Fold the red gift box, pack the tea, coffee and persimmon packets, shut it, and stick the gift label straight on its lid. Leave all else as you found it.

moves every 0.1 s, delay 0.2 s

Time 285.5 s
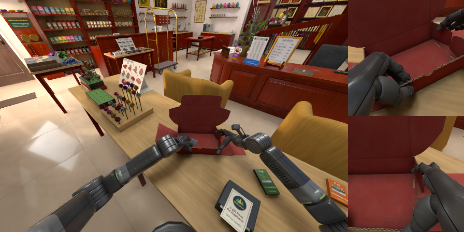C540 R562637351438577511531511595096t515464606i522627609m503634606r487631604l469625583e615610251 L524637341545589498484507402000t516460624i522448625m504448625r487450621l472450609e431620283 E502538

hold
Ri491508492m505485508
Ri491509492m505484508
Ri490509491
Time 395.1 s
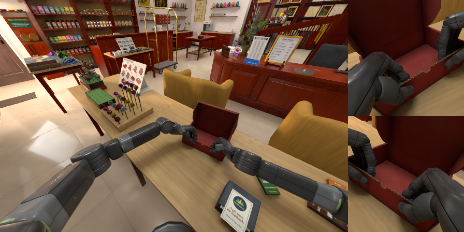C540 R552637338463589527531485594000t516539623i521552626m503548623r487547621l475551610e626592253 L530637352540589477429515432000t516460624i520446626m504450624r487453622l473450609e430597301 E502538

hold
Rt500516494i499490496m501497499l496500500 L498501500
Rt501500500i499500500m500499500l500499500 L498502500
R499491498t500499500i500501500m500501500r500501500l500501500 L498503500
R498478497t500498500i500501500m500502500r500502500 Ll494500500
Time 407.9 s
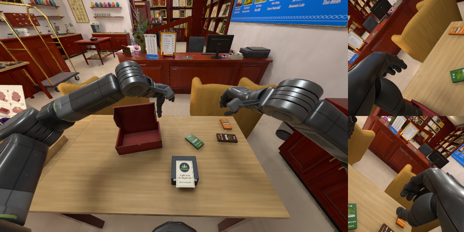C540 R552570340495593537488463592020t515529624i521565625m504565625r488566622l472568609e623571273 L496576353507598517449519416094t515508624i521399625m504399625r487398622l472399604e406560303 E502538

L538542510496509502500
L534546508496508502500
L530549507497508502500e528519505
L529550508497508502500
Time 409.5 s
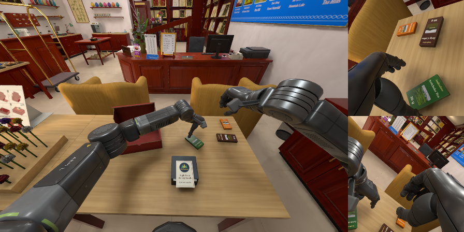C540 R552570340495593537488462592020t515529624i521565625m504565625r488566622l472568609e622571273 L535626363500600500423500436096t515512623i521395624m504394625r487393622l472396602e447580310 E502538

L499534499t500490502i500505501m500505500r500505500e503514495
L498542498t500491501i500505501r500505500l501503502
L499535499t500495500i500505500m500505500r500505500l501504502
L499531498t500496500i500505500m500505500r500505500
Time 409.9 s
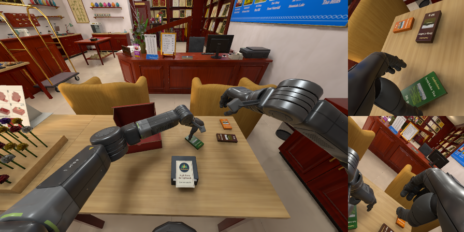C540 R552570340495593537488462592020t515529624i521565625m504565625r488566622l472568609e622572273 L535635363500600500423500436091t515504625i521399625m504398625r487398622l472398604e447583309 E502538

L499525498t500496500i500504500m500505500r500505500
L499515499t500495500i500504500m500505500r500505500l500503501
Lt500495500i500504500m500505500r500505500
Lt500495500i500504500m500505500r500505500
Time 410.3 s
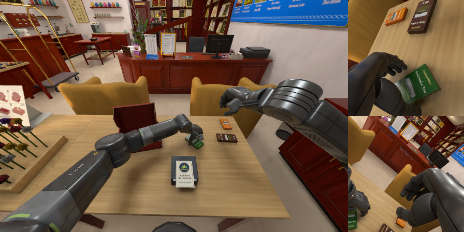C540 R552570340495593537488463592020t515529624i521565625m504565625r488566622l472568609e622572273 L535647362500600500423500436080t515499625i521405626m504403625r487404622l473402605e449589307 E502538

L499499499t500496500i500504500m500505500r500505500l500502501
Lt500496500i500504500m500505500r500505500l500507503
Lt500496500i500504500m500505500r500505500l500513503
Lt500496500i500504500m500505500r500505500l500510502
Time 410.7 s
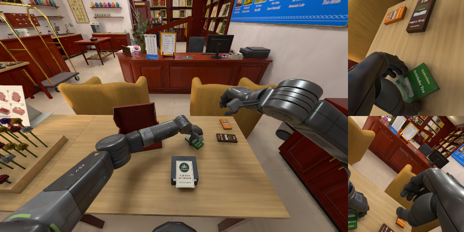C540 R552570340495593537488462592020t515529624i521565625m504565625r488566622l472568609e622571273 L535648362500600500423500436068t515493624i521410626m504410625r488410621l473405607e449590306 E502538

Lt500497500i500504500m500505500r500505500l500506500
Lt500496500i500504500m500505500r500505500l500504500
Li500505500m500505500r500505500l500505500
Lt500501500i500505500m500505500r500505500l500505500
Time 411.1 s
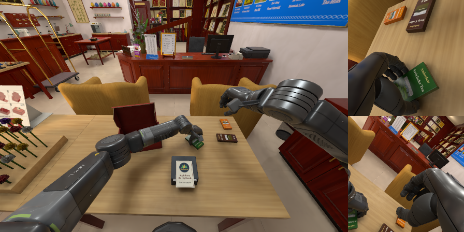C540 R552570340495593537488463592020t515529624i521565625m504565625r488566622l472568609e622571273 L535648362500600500423500436059t515489624i521415626m504416625r488416621l473417609e449590306 E502538

Li500505500m500500499r500499500l500504500
Lt500496500i500501500m500501500r500501500l499500500
Lt500486499i500503500m500501500r500501500
Lt501478497i500507499m500505499l500499500
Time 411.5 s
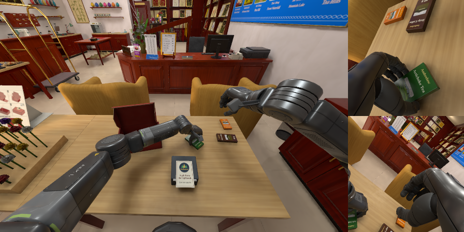C540 R552570340495593537488463592020t515529624i521565625m504565625r488566622l472568609e622572273 L535648362500600500423500436057t515491625i521420626m504419625r488419622l473423609e449590306 E502538

Lt501479497i500509499m500506499r500503500
Lt501479497i500512499m500508499l500501500
L499488499l500502500
L499471499m500508499
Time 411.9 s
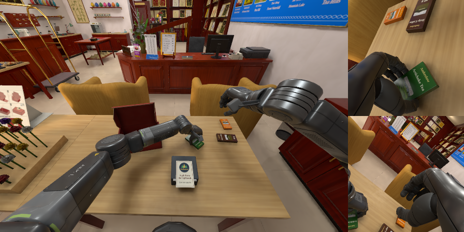C540 R552570340495593537488463592020t515529624i521565625m504565625r488566622l472568609e622572273 L535648362500600500423500436053t516486624i521419626m504419625r487419622l473422609e449590306 E502538

L498454499r500504499
L496448498500499500500e490475509
L491446497501498499500e485474509
L484446495501496499500e479475507
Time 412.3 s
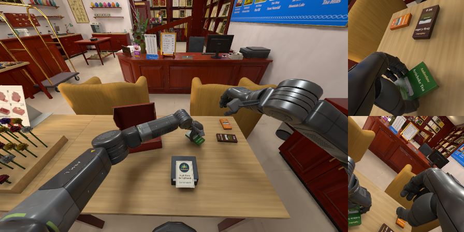C540 R552570340495593537488463592020t515529624i521565625m504565625r488566622l472568609e622572273 L534636362500600501423501436052t516487624i521420626m504420626r487420621l473423609e447586308 E502538

L477446493502495498500e472478504
L472447492503493498500t499479496
L469448491504493498500
L468448491503493498500
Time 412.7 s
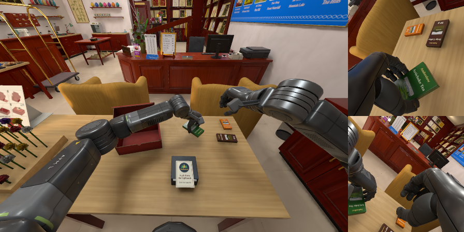C540 R552570340495593537488462592020t515529624i521565625m504565625r488566622l472568609e622572273 L528615361502600503427504432052t516487624i521420626m504420626r487420621l473423609e439577311 E502538

L468448490503493497500
L467448490504492497500
L465451489504491498500e470478494
L460455489504491498500e467478491
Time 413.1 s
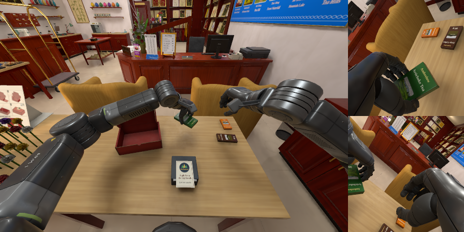C540 R552570340495593537488463592020t515529624i521565625m504565625r488566622l472568609e622572273 L516595358505599509435510425052t516487624i521420626m504420626r487420621l473423609e426569310 E502538

L455460487505489497500
L450468486506488496500
L446476485506487496500
L442483484506487496500
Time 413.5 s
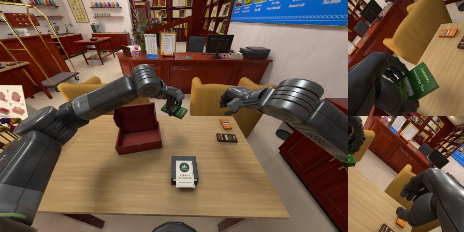C540 R552570340495593537488462592020t515529624i521565625m504565625r488566622l472568609e623571273 L500579354507598517446518418052t516487624i521420626m504420626r487420621l473423609e413561307 E502538

L441489483507486496500
L441492483507486496500e453502462
L442494483507486496500e455501458
L442494484506486496500e458501455
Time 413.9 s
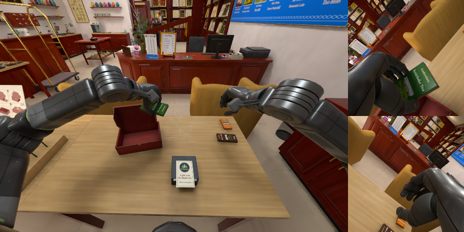C540 R552570340495593537488462592020t515529624i521565625m504565625r488566622l472568609e623571273 L479572348509596528463529412052t516487624i521420626m504420626r487420621l473423609e395561296 E502538

L453495487505488497500e470500463
L475497492t498479496r501503500
hold
hold
